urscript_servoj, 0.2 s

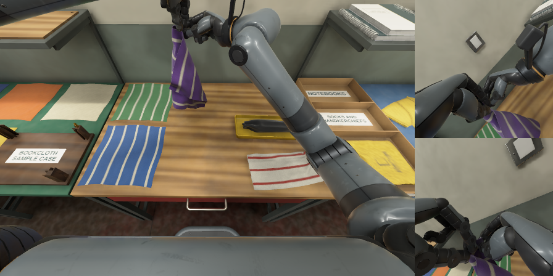R joints 46 28 -27 110 49 -52 87, 623 72 1111, -1 95 -31, 100 1 1, 0, tips 17 42 122, 24 55 124, 6 52 123, -14 42 56. L joints 97 69 -65 118 73 -74 60, 585 67 1150, 19 0 -98, -95 26 -18, 0, tips 17 -39 123, 24 -54 125, 6 -55 125, -13 -40 65. Torso joints 562. Base. Head 0 55. Camera 122 0 1306, 57 0 -82, 0 -100 0
servoj([0.8034, 0.4891, -0.4692, 1.9234, 0.8473, -0.9025, 1.5207]) # right
rq_move(255) # right
set_thumb([0.017, 0.042, 0.122]) # right
set_index([0.024, 0.055, 0.124]) # right
set_middle([0.006, 0.052, 0.123]) # right
set_ring([-0.014, 0.042, 0.056]) # right
servoj([1.6952, 1.2019, -1.1409, 2.0592, 1.2775, -1.2988, 1.0434]) # left
rq_move(255) # left
set_thumb([0.017, -0.039, 0.123]) # left
set_index([0.024, -0.054, 0.125]) # left
set_middle([0.006, -0.055, 0.125]) # left
set_ring([-0.013, -0.040, 0.065]) # left
set_torso([0.562])
set_base([0.000, 0.000, 0.0000])
set_head([-0.0009, 0.9592])

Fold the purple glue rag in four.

servoj([0.8052, 0.5002, -0.4653, 1.9372, 0.8551, -0.9090, 1.5281]) # right
set_thumb([0.019, 0.057, 0.116]) # right
set_index([0.023, 0.045, 0.121]) # right
set_middle([0.006, 0.047, 0.120]) # right
set_ring([-0.013, 0.042, 0.057]) # right
servoj([1.7062, 1.2048, -1.1306, 2.0652, 1.2928, -1.3139, 1.0453]) # left
rq_move(239) # left
set_thumb([0.017, -0.036, 0.123]) # left
set_index([0.024, -0.057, 0.125]) # left
set_middle([0.006, -0.058, 0.125]) # left
set_ring([-0.013, -0.040, 0.067]) # left
set_base([0.000, 0.000, 0.0001])
